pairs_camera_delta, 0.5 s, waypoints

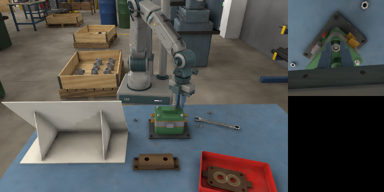R 168 41 941, 1 86 51, 71 35 -61, 16. Base. Camera 635, -1 -86 -51

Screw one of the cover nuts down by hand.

position x=-1 y=+1 z=+0 rotation rx=+0.6 ry=+58.5 rz=+34.5 grip=-16 | base forward=+0 left=+0 turn_left=+0.0
